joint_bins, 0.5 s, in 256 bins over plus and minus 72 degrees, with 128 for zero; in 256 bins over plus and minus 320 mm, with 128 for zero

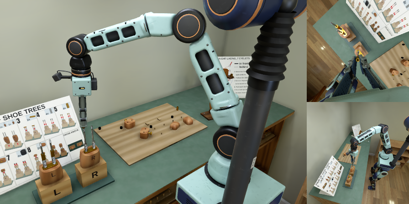R joints -17 26 24 86 -9 68 -26, 464 308 310, 2 6 -100, 93 -38 -1, 12. Torso joints 438. Base. Camera -309 594 811, 69 -55 -47, -61 -79 3

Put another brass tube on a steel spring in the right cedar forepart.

128 128 128 131 128 124 128 1 128 128 128 128
